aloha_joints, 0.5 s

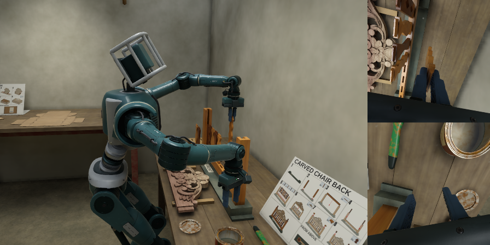R joints 89 75 -102 110 -95 78 97, 400 -370 840, 0 0 -100, -88 -48 0, 50. L joints 112 18 -107 60 -68 92 -51, 574 128 1035, 0 1 -100, 100 -1 0, 9. Torso joints 343. Base. Camera 30 -1269 1419, 18 95 -27, 98 -19 2
[1.951, 0.307, -1.863, 1.052, -1.182, 1.612, -0.884, 0.08, 1.560, 1.307, -1.786, 1.917, -1.652, 1.361, 1.688, 0.45, 0.343, 0.000, 0.000, 0.000]

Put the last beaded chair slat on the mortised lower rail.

[1.946, 0.199, -1.862, 1.314, -1.162, 1.466, -0.533, 0.00, 1.559, 1.307, -1.786, 1.917, -1.652, 1.360, 1.688, 0.45, 0.343, 0.000, 0.000, 0.000]
